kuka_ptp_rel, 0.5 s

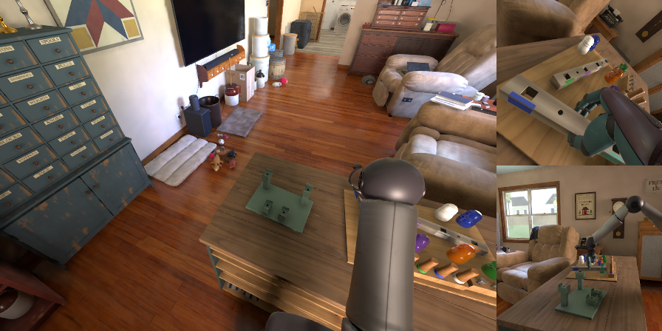R joints -9 55 -12 77 -39 45 104, 656 -90 80, 1 0 -100, 28 -96 0, 32, tips 15 24 124, 24 70 125, 7 71 125, -10 41 57, -22 41 52. Torso joints 686. Base. Camera 19 188 796, 66 30 -69, 41 -91 0

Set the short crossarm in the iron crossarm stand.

PTP_REL {A1 -6.24, A2 -13.82, A3 3.20, A4 10.12, A5 -3.67, A6 -0.51, A7 -6.10}
GRIP(17.0)
SET_thumb({thumb_x 0.1, thumb_y -2.0, thumb_z 1.0})
SET_index({index_x 0.2, index_y 1.2, index_z 0.2})
SET_ring({ring_x 0.3, ring_y 1.9, ring_z -1.0})
SET_little({little_x -0.5, little_y 1.3, little_z -1.2})
